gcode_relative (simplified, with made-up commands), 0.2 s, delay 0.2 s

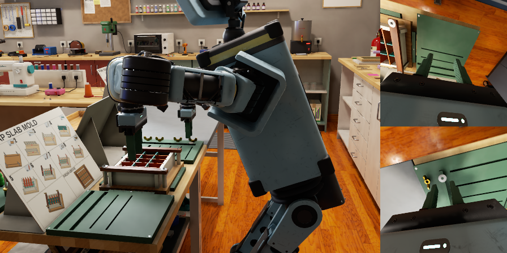R 324 -388 50, 0 0 -100, 0 100 0, 29. L 347 256 183, -1 0 -100, 0 100 0, 50. Base. Camera -27 1306 555, 19 -95 -26, -98 -19 -2

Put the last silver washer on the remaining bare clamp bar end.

G4 P0
